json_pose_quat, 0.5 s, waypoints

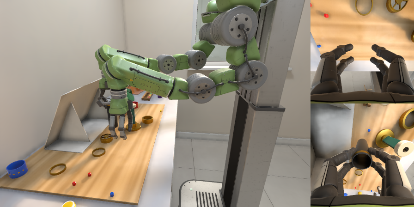R 602 54 958, 0 0 -100, -98 -20 0, 25, tips 20 -21 145, 18 20 146, -18 22 146, -18 -23 146. L 468 265 924, 0 0 -100, -2 -100 0, 43, tips 19 30 146, 18 -30 147, -18 -30 147, -18 30 146. Base. Camera 241 830 1260, 15 -93 -34, -99 -15 -2
{"right": {"position": [0.602, 0.054, 0.958], "rotation": [0.001, -0.776, 0.631, -0.001], "gripper": 0.025, "thumb": [0.020, -0.021, 0.145], "index": [0.018, 0.020, 0.146], "middle": [-0.018, 0.022, 0.146], "ring": [-0.018, -0.023, 0.146]}, "left": {"position": [0.468, 0.265, 0.924], "rotation": [0.001, 1.000, -0.010, -0.002], "gripper": 0.043, "thumb": [0.019, 0.030, 0.146], "index": [0.018, -0.030, 0.147], "middle": [-0.018, -0.030, 0.147], "ring": [-0.018, 0.030, 0.146]}, "base": [0.000, 0.000, 0.000]}

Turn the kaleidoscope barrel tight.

{"right": {"position": [0.593, 0.117, 1.130], "rotation": [0.000, -0.893, 0.450, 0.001], "gripper": 0.010, "thumb": [0.018, 0.000, 0.137], "index": [0.019, -0.010, 0.132], "middle": [-0.017, -0.009, 0.131], "ring": [-0.017, 0.009, 0.132]}, "left": {"position": [0.467, 0.265, 0.925], "gripper": 0.044, "middle": [-0.018, -0.030, 0.146]}}
